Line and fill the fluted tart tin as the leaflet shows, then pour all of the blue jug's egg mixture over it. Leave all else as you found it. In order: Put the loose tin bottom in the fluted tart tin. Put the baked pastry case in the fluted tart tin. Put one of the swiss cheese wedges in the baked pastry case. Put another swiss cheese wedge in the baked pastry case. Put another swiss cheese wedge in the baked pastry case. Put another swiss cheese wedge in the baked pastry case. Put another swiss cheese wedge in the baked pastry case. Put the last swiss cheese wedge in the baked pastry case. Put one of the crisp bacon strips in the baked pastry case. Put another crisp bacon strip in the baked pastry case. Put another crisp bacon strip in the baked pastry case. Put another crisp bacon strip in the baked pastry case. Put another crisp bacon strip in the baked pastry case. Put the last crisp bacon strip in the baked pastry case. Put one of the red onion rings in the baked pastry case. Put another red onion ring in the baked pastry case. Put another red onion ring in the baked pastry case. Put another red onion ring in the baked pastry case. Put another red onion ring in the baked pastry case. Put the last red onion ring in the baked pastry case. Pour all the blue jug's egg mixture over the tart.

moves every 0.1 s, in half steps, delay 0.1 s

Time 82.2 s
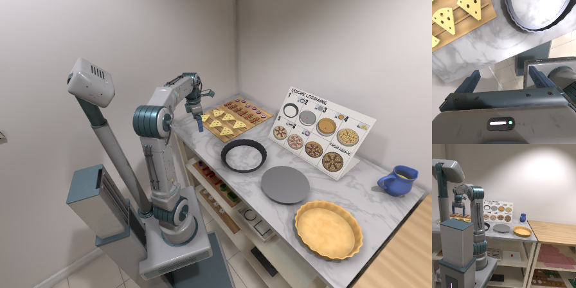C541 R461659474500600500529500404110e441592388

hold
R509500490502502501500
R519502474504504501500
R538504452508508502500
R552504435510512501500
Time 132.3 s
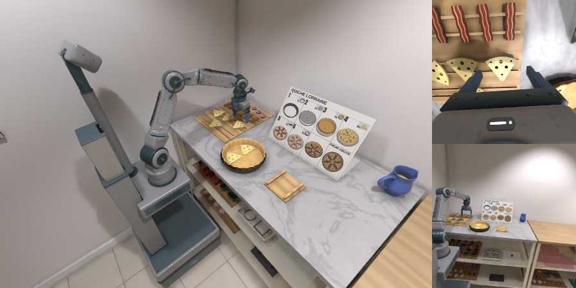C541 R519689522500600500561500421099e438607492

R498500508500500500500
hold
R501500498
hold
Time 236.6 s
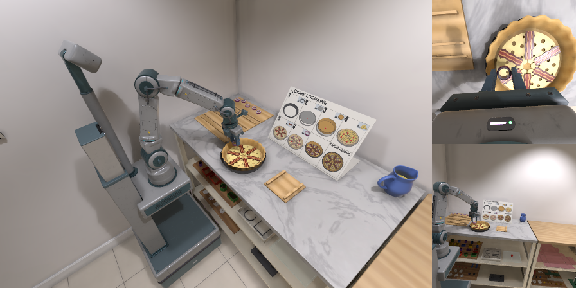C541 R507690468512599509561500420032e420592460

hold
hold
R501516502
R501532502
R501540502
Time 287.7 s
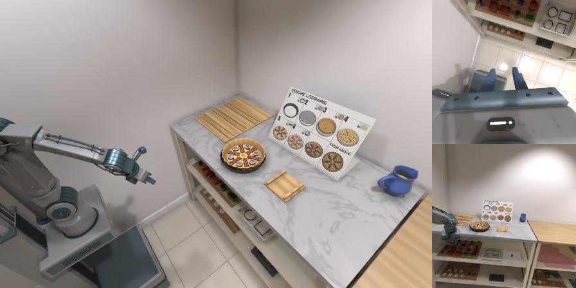C541 R404684406520592532584500446037e316590384

B453500500
B460500499
B468500499
B476500500
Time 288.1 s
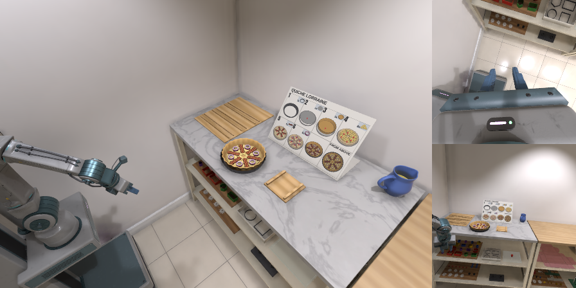C541 R390684395521592532584500446037e300590373

B484500500
hold
hold
hold
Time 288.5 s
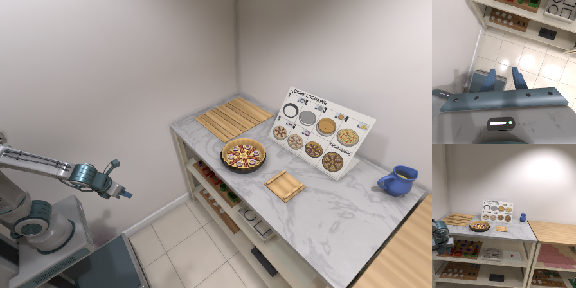C541 R385684392521592532584500446037e294590368

hold
hold
B501500499
B505500495
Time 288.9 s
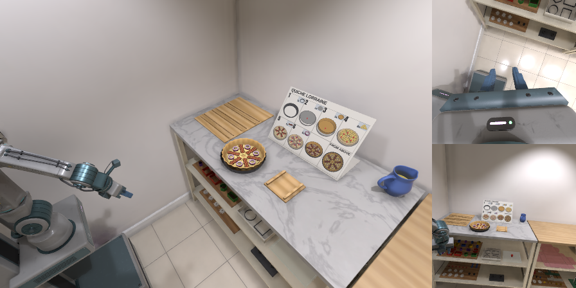C541 R385684392520593532584500446037e294590368

B510500488
B517500481
B523499474
B529499467
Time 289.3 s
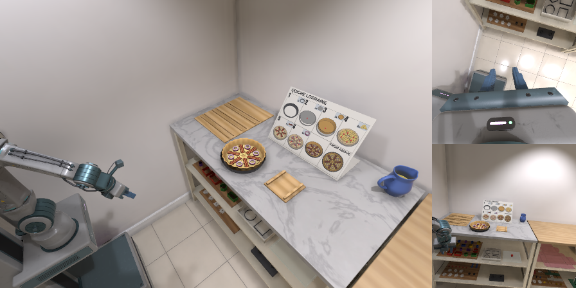C541 R390684391522592531582500443037e297590370

B535499461
R501500498 B541498457
B546498450
B551497444
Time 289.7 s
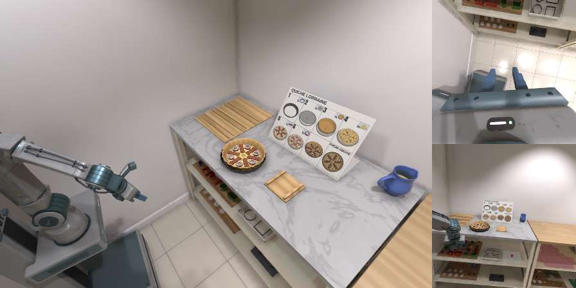C541 R405684386525592529575500434037e309590375

B556497440
B560496435
B564496431
R501500498 B567495427
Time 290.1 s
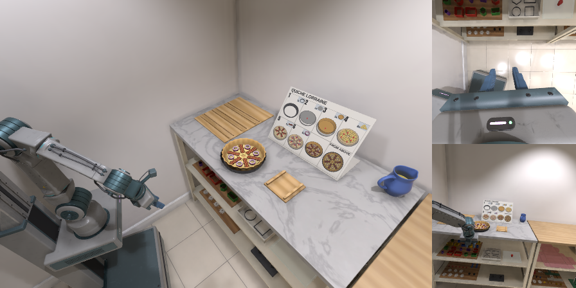C541 R427684376530593524563500422037e330590382

B571495424
B574495421
B576494419
B577494415
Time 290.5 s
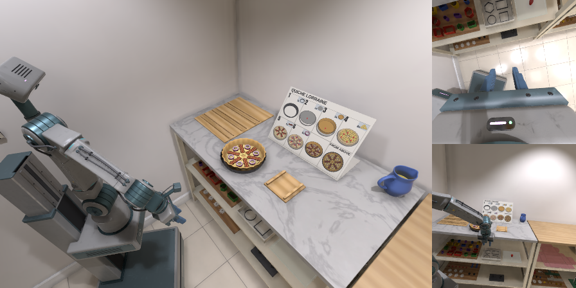C541 R451684358534593517545500411037e357590384

B579493414
B580493415
B580493414
B579493415
